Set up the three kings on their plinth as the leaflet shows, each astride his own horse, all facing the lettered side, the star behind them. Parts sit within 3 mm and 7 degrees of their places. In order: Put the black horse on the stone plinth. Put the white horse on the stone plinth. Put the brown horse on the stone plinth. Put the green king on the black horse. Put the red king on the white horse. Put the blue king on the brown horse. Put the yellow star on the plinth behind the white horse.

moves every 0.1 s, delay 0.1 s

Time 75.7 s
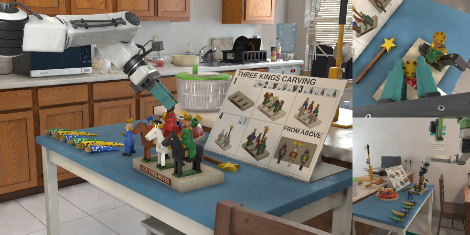C511 R497551542569571486480499402019e408500484

R500504500
R499505500
R499505500
R500504500
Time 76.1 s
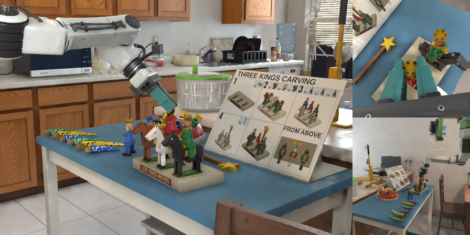C511 R497553542569571486480499402019e408501484

R500504500
R500505500
R500505500
R500505500
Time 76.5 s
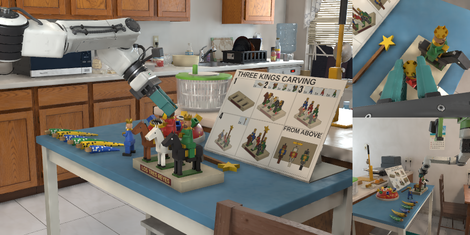C511 R497555542569571486480499402019e407503484

R499504500
R499504500
R500504500
R500504500
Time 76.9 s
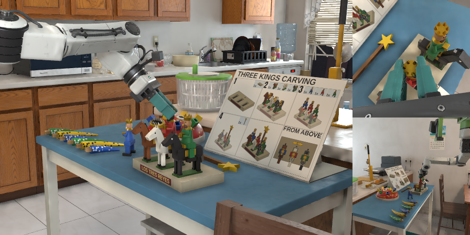C511 R497558542569571486480499402019e407504485

hold
hold
hold
R500500500500500500522
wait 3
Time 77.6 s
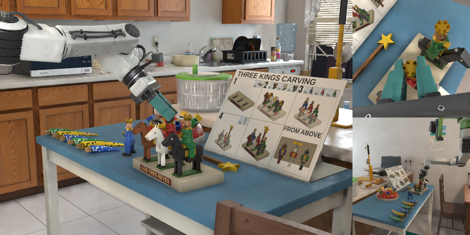C511 R497558542569571486480499402019e407504485

hold
hold
hold
hold
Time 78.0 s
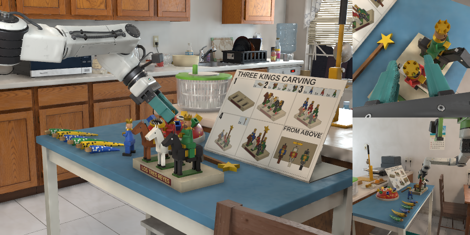C511 R497558542569571486480499402042e407504485

R498493500
R494483501e501489495
R488474506500500500508
R482470513
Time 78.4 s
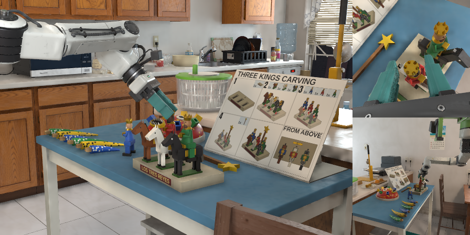C511 R496555542569571486480499402041e407503484

R476478524500501501500
R472494537501502502500
R470507547501502502500
R470512549500502502500e521510532
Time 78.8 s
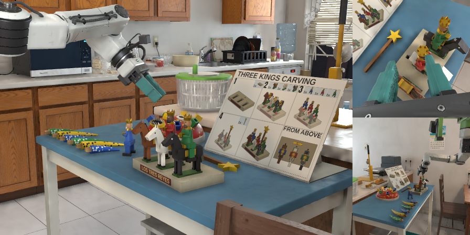C511 R487547552568572486479500402048e410501486

R470514549500502502500e528496535
R471515548500502503500e533483539
R472515547501502503500e533478544
R472514546501502502500e531476548
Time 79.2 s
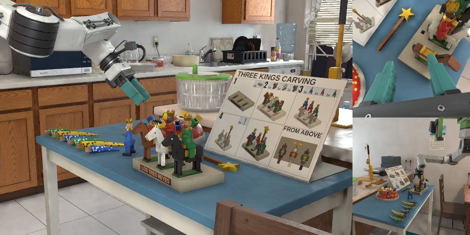C511 R474553573565574484477500403049e421500501

R474513542500501502500e526479549
R478511536500501502500e520482545
R483508528e513488536
R487506521e508492527
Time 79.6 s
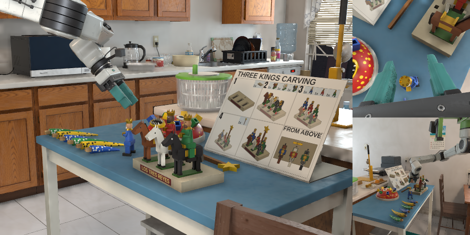C511 R463559593563576483474500403049e434490524

R492504513e504496518
R497501506500500501500e502497508
R499500502
hold
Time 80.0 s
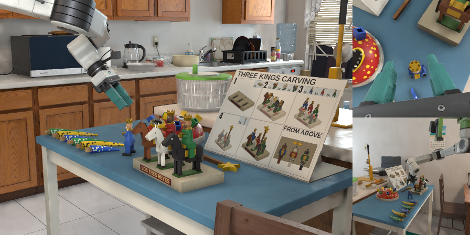C511 R460560597562576483474500403049e435489529

hold
R501506498
R503513497
R504520496501501500500
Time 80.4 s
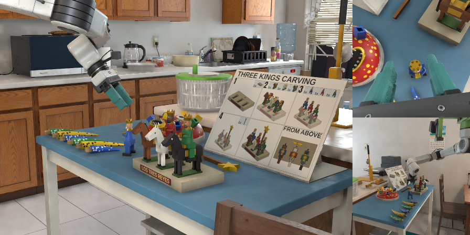C511 R460561597562577483474500403049e435489529

R504523497
R504522498
R504519499500500500460
R503515499500499500460
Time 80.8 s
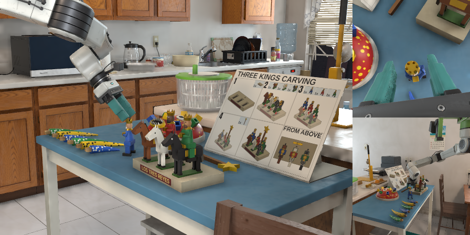C511 R462570596562577483473500404049e434494529

R502511499500499500460
R501506499500500500500
R500502500
R500500501500500500460
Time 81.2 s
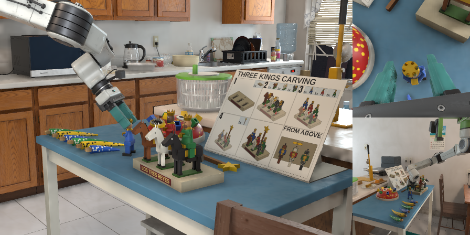C511 R463575595562577483474500403044e433497529

R500499500500500500464
R500499500
hold
hold
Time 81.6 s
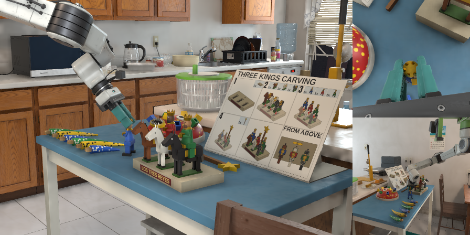C511 R463575596562577483474500404020e433497529

hold
hold
R500487500
R500472500500499500500
R500458500500495500500
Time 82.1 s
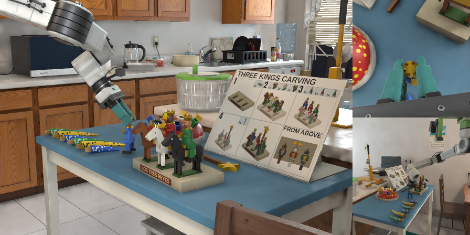C511 R464572596562577483474500403020e433496529

R501450500500490500500e506462484
R502445499500486500500
R503444498500483500500
R508448489500482500500
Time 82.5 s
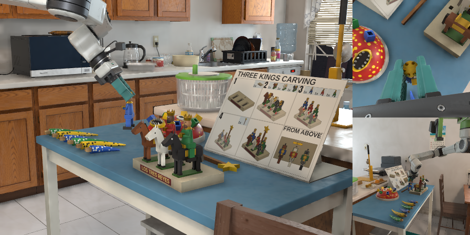C511 R464550596564577494490500401020e435482522

R515455479500481500500
R521468468500480500500
R525481461501480500500e469475441
R527493456501480500500e465479445
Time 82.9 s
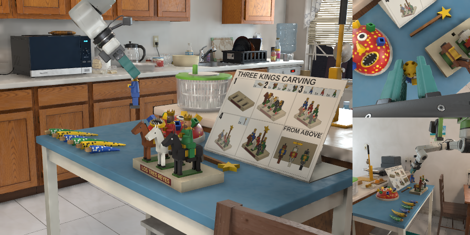C511 R471534585563577512518500402020e429466503

R528500455500480500500e465485452
R527508455500482500500e469492462
R526515458501484500500
R519525469501487500500
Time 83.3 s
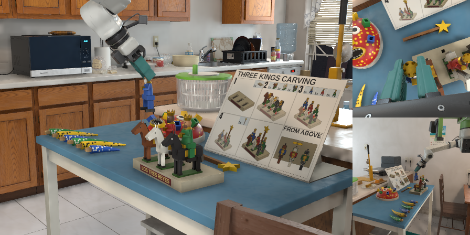C511 R482535567557577528544500410020e415459483

R511531482500490500500
R504530493500494500500
R501523497500497500500
R500513499
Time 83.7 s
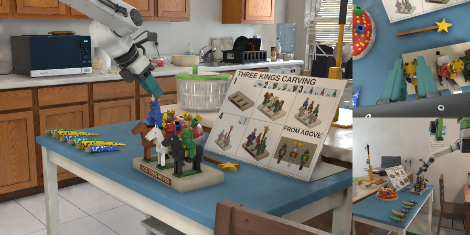C511 R486548560553577536555501417020e412465479

hold
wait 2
R500500500
R500502500
R500504500
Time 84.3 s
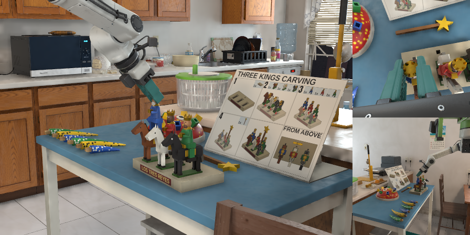C511 R486549560553577536555501417020e412466479

R500504500
R500504500
R500505500
R499505500
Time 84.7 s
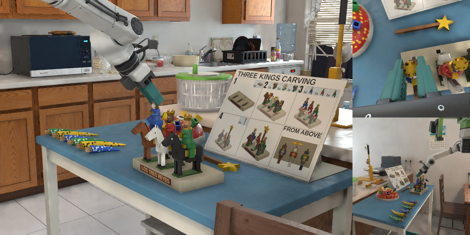C511 R486551560553577536555501417020e412468479

R499504500
R499504500
R500505500
R500505500
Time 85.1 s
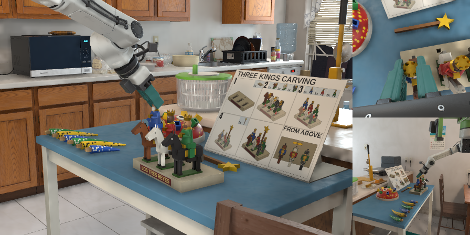C511 R486553560553577536555501417020e412469479

R500505500
R500504500e501502501
R500504500e501501501
R500504500e501501501
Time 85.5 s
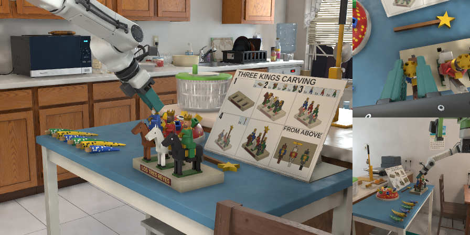C511 R486555560553577536556501417020e412471480

R500505500e501502501
R500505500
R499504500
R499503500
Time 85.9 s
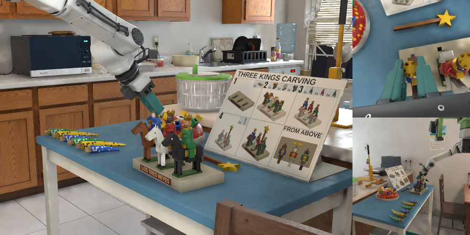C511 R486558560553577536555501417020e413472480

hold
R500500500
hold
hold
R500500500500500500522
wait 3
